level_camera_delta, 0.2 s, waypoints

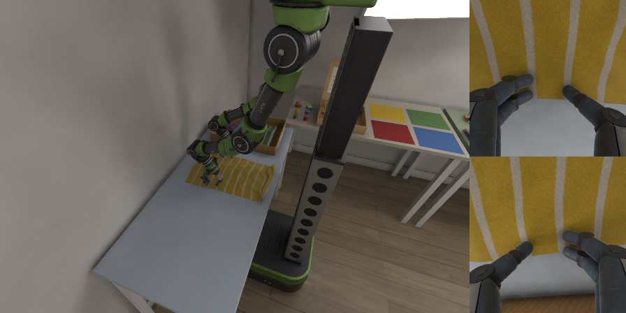R -46 939 1083, 0 100 0, -93 0 36, 38, tips 0 -28 145, 12 27 146, -12 27 146. L -127 939 848, 0 100 0, 93 0 -36, 37, tips 0 28 145, 12 -27 147, -12 -26 147. Base. Camera 1760, 0 66 75, 100 0 0

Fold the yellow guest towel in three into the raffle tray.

R500500500500500500501t500500501i500500500m500500500 L500500500500500500501t500500500i500500500m500499500 B500500500
